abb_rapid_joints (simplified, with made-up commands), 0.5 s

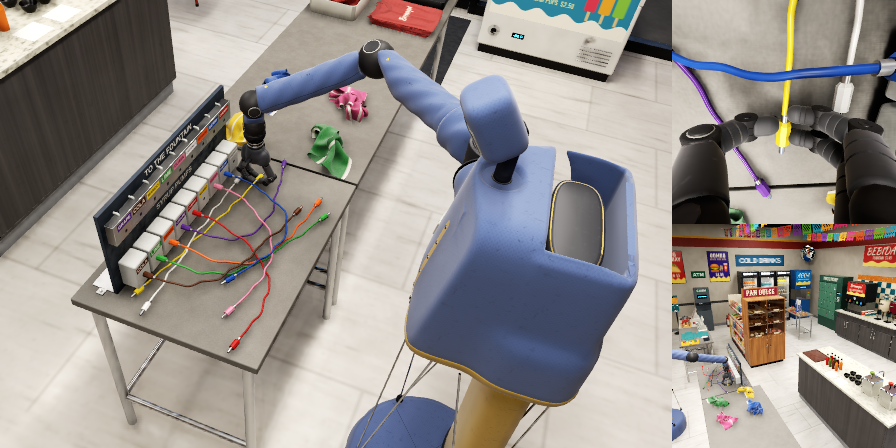R joints 90 47 -117 75 -66 3 130, 844 -519 10, -1 -7 -100, 98 -18 0, 8, tips 0 -17 158, 15 12 159, -15 16 159. Torso joints 764. Base. Camera 150 1082 1547, 16 -69 -71, -95 -30 8
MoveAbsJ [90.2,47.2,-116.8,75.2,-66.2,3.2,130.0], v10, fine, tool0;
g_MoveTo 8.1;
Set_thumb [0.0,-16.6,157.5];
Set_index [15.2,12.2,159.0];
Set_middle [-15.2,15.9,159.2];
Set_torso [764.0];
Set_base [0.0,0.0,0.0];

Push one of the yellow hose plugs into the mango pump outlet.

MoveAbsJ [99.2,51.6,-121.6,77.4,-69.7,4.1,111.5], v300, fine, tool0;
g_MoveTo 0.0;
Set_thumb [0.0,5.3,142.7];
Set_index [15.2,-6.9,147.9];
Set_middle [-15.2,-3.7,148.4];
Set_torso [762.8];
Set_base [0.1,0.1,0.0];
